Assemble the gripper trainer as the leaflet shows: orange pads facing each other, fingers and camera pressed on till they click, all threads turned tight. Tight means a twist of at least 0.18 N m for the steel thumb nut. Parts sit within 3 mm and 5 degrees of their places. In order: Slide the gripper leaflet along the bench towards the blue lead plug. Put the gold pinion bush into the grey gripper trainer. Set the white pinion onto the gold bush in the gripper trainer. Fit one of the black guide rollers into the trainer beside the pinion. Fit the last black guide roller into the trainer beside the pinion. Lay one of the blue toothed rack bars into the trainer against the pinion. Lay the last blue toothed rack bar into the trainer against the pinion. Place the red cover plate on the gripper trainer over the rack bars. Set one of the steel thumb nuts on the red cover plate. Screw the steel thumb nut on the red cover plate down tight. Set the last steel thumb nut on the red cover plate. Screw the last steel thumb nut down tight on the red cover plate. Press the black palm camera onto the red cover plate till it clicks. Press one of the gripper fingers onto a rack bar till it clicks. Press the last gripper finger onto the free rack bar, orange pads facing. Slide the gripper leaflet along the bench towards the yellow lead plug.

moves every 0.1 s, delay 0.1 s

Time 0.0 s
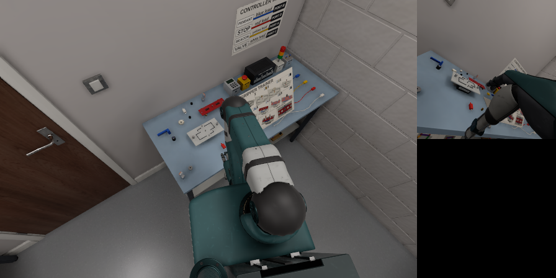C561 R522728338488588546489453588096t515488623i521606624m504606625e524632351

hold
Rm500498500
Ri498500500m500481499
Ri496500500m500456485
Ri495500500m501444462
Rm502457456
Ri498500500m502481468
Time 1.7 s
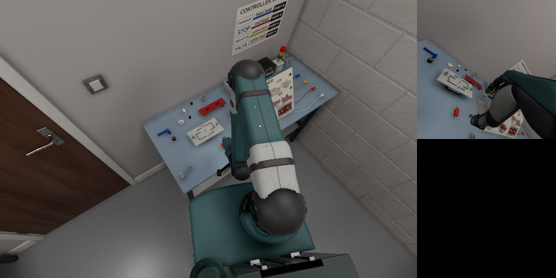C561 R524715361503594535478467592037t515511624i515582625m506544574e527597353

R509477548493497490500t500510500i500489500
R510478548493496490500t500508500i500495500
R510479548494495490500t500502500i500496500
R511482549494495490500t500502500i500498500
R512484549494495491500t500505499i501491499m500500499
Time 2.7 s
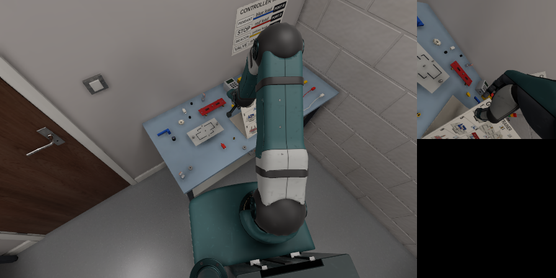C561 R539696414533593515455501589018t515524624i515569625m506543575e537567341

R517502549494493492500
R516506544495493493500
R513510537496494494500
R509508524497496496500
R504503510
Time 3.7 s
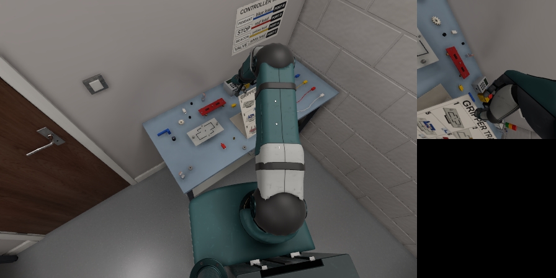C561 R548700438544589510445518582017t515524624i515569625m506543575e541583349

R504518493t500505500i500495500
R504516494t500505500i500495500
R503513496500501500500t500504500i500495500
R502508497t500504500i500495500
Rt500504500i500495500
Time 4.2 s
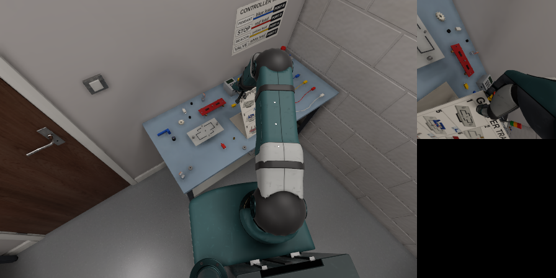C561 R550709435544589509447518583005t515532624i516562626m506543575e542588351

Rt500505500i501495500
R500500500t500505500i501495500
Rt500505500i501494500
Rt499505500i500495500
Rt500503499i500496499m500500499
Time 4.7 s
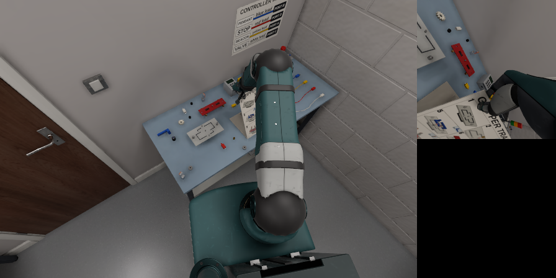C561 R550709435544589509447518583000t515538625i517555626m506543575e543588351

Rt502516493i503484492m500500497
Rt504528486i506472484
Rt505535481i507467479m500500497
Rt504532482i506468480m500500497
Rm500500497
Rm500500497
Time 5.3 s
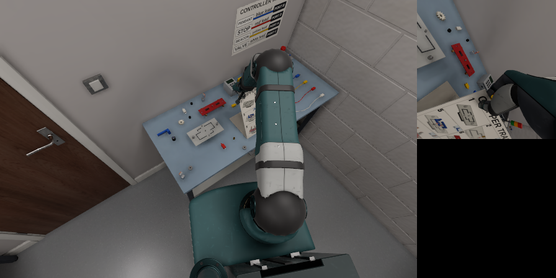C561 R551709435544589509447518583000t515541623i517552625m506543571e543588351

Rt505531483i507467480m500500497
hold
R499499500m500500497
hold
R499499500m500500497
hold
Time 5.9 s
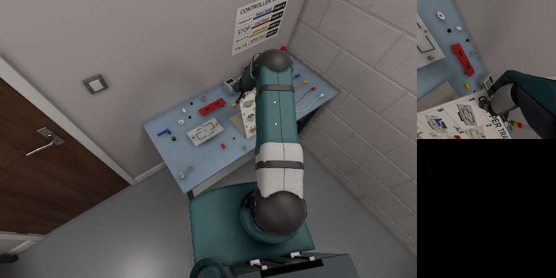C561 R550709435544589509447518583000t515542623i517553625m506544565e543588351

hold
R501498501m500501499
R503497502501500500500
R506498503501500499500
R508499505
R511499507501500499500
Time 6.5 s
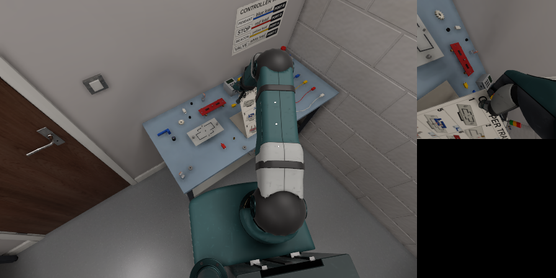C561 R552709436545589510447517583000t515542623i517553625m506545563e543588351

R514500509502500498500
R517500511502499498500
R519500512502499497500
R521500513502499497500
R522499514503499497500
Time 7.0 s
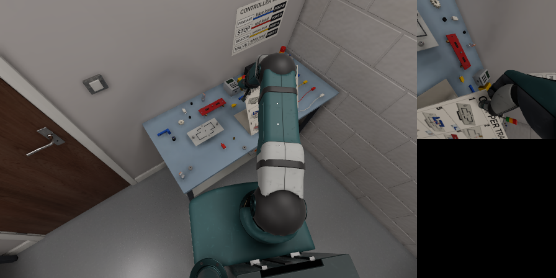C561 R560709441548587512447518583000t515542623i517553625m506545563e547592352

R523499515503499497500
R524500515503499496500
R524500515503499496500
R523500515503499496500
R524500514503499496500
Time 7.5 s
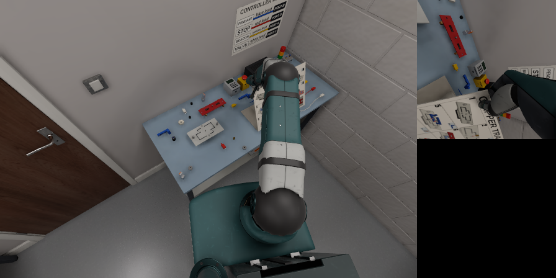C561 R573709449553583517447517583000t515542623i517553625m506545563e552600353

R522500514504498495500
R521499514504498495500
R520500512503499496500
R517500511503499496500
R515500510503498496500
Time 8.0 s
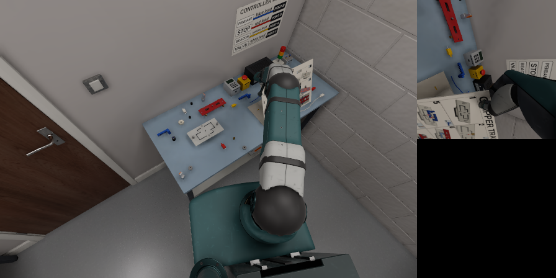C561 R585709457559578522446517583000t515542623i517553625m506545563e557610353

R513499508503499497500
R510500505502499497500
R506501504
R503502502501499499500
R502501501
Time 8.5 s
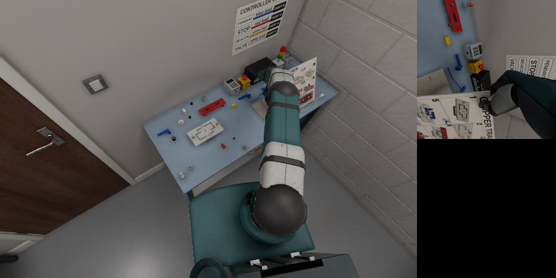C561 R591709461562574525446518582000t515542623i517553625m506545563e558617352

hold
hold
hold
R500500500500500500500t503516494i503482492
Rt501500500i500499500
Rt500498500i499502500
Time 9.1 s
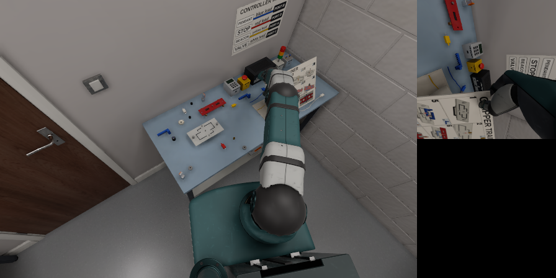C561 R592710461563573526446518582000t515542623i517553625m506545563e559618352

Rt499496500i499504500
Rt500489500i499510499m500500502
Rt500482500i499517499m500499505
Rt500487501i498513500m500499504
Rm500499507
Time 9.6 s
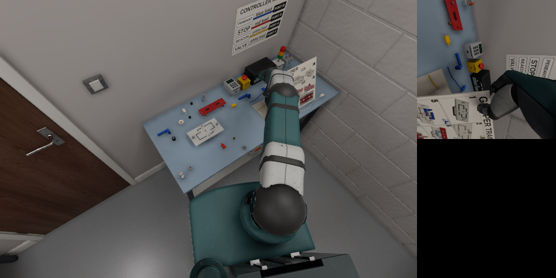C561 R592709461563573526446518582008t515531624i516563625m506544565e559618352

Ri499501501m500500506
Ri500499500m500500502
R500499500m500500502
R499498501m500500502
R498494502
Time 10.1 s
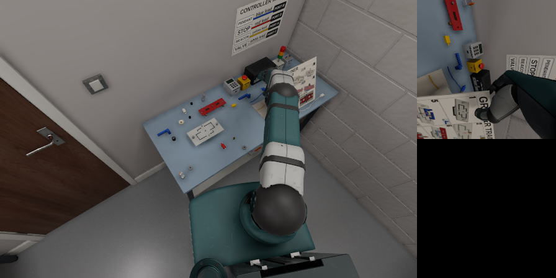C561 R592709461563573526446518582018t515524624i515570625m506543571e559618352

R497487504
R495481507500499500500
R494476509
R496480507500499500500
R498490503
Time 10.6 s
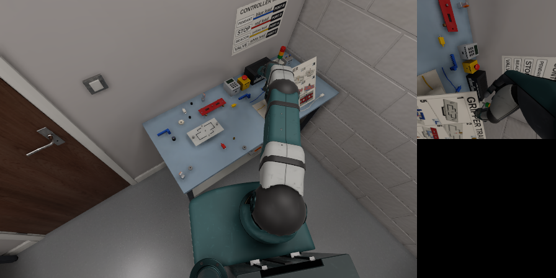C561 R590701464562573527445517581018t515524624i515570625m506543574e558614353

hold
hold
hold
hold
R501501500
hold
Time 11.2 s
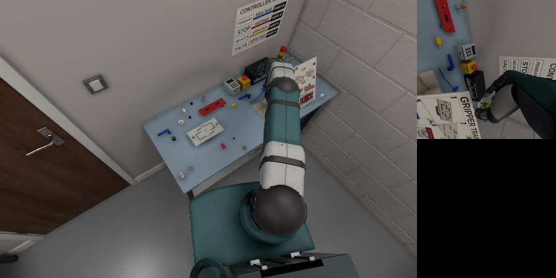C561 R590699465562573527444517581018t515524624i515570625m506543574e557613353

hold
hold
R492496490497506507500t500497500i500503500
R483493480493512515500
R478495473493515517500
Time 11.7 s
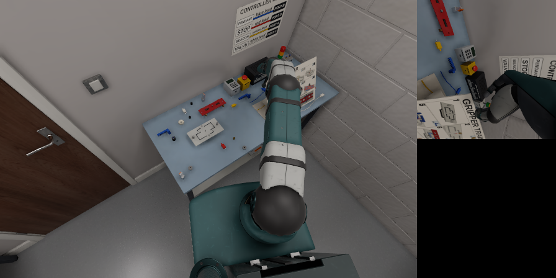C561 R587699462558579521448516584020t515523624i515571625m506543574e557611352

R475501469494516517500
R473507468495517516500
R472512466496517516500
R472517465498517515500
R473520466499516514500
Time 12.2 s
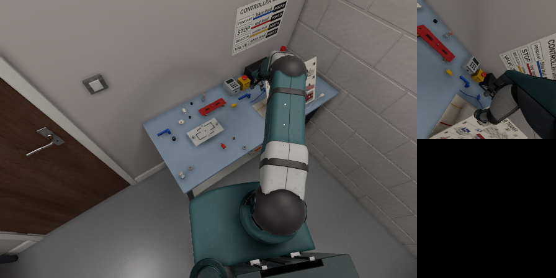C561 R572702444534594500472510596022t515521624i515573625m506543574e554593351

R473523467500516513500
R474525468500516513500
R476527468501515512500
R476529468502515512500
R477532470503515512500
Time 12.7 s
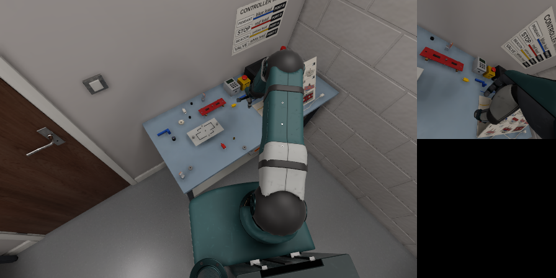C561 R557716426509599495500505600022t514521624i515573625m506543574e550589350

R478534471504515512500
R479535472505515512500
R480536472505514512500
R481538473506514513500
R482538475507514513500
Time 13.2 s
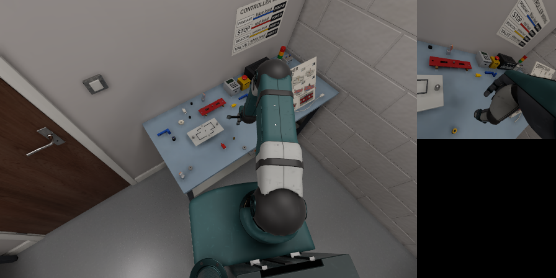C561 R545735411486599505528500596022t514521624i515573625m506543574e546598353

R485535479507512512500
R489528484506509509500
R494516491504505505500
R498505497
hold
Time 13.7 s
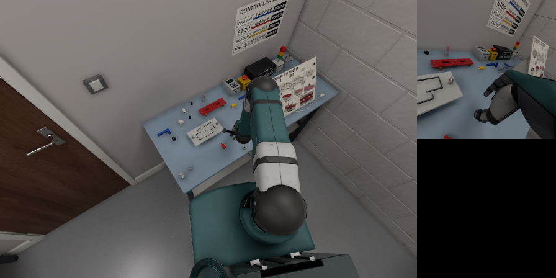C561 R538749403472594518544496590022t514521624i515573625m506543574e543614355

R500500500500500500500
R502501499500501500500
R512508494500503500500
R521515489500505500500
R521522490500505500500
R515523493500503500500
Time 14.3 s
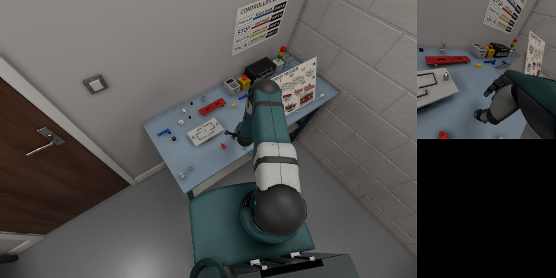C561 R543752400472594519547496588022t514521624i515573625m506543574e546617354

R508515496
R503505499
hold
R501500499500500500500
hold
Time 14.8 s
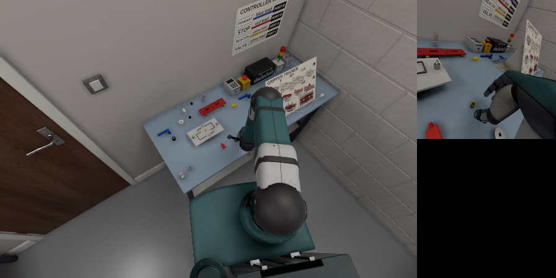C561 R546759398473594520550496587022t514521624i515573625m506543574e549624353

hold
R496509506500499500500t501506500i500495500
R493517512500498500500
R494520510t500506500
R496517506500499500500t500505500i500495500
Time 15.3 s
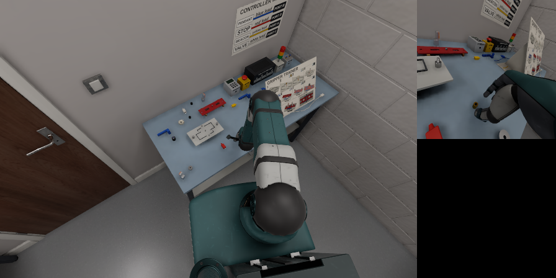C561 R545763401473594519549496587017t515525624i515570625m506543574e547628353

R498512503t500504500i500495500
R499507501t500504500i500495500
Rt500504500i500495500
R500501500t500504500i501495500
Rt500505500i501495500
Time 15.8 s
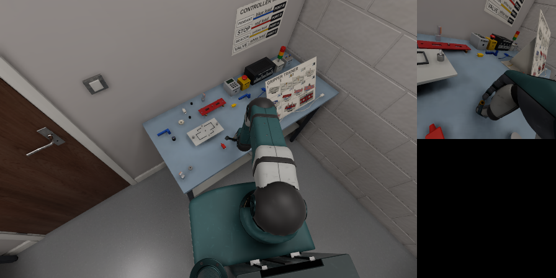C561 R544769402472594519548496588008t515531624i515563625m506543574e546634352

Rt500505500i501495500
Rt499505500i500495500
Rt500501499i500498499
Ri500499499
Rm500500499
